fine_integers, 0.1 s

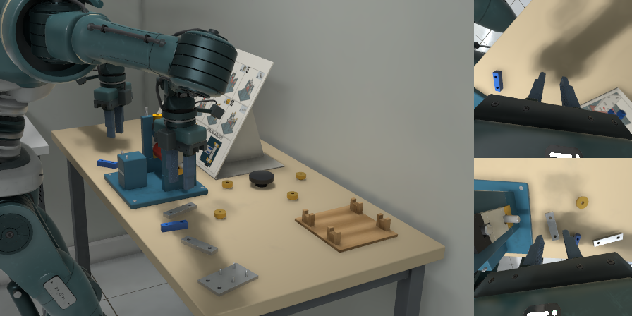R 271 -229 73, 0 0 -100, 28 -96 0, 38. L 275 206 49, -1 0 -100, 77 64 -1, 30. Base. Camera -207 -1340 576, 45 82 -35, 88 -48 1
27145,-22941,7301,-31077,-4390,-61,3771,27544,20646,4882,-13378,-28383,73,2988,0,0,0

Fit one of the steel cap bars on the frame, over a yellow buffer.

26872,-23103,5101,-31065,-4441,-83,3771,27560,20671,4885,-13378,-28381,68,2988,-3,-2,-1
